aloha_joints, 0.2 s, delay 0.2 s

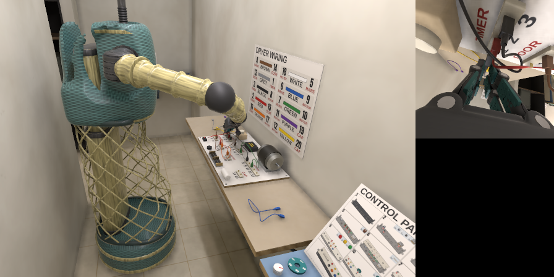R joints 86 35 62 106 132 27 109, 613 79 916, -18 74 -65, -97 -24 0, 11. Torso joints 796. Base. Camera 442 -1426 1589, 3 89 -45, 100 -2 3
[1.499, 0.606, 1.088, 1.852, 2.296, 0.466, 1.907, 0.10, 0.796, 0.000, 0.000, 0.000]

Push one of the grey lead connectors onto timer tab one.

[1.495, 0.620, 1.093, 1.851, 2.299, 0.477, 1.894, 0.08, 0.796, 0.000, 0.000, 0.000]
